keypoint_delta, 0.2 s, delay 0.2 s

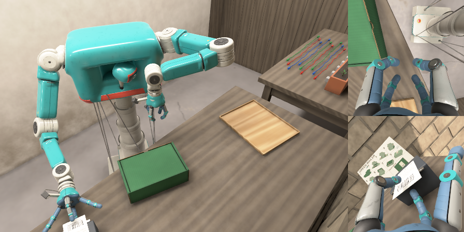R -364 822 362, 47 3 -88, -2 100 2, 29, tips 0 -22 123, 94 0 110, 0 21 123, -95 0 110. L -90 715 791, -1 100 0, -90 -1 44, 39, tips 0 27 123, 26 0 123, 0 -26 123, -26 0 123. Base. Camera 1676, -1 67 74, 100 2 0

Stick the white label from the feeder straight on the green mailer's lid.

R502500498499506500499496500t500504500i502500498m500496500r498500498 L500500500496500502504500498t500499500i500500500m500500500r500500500 B500500500
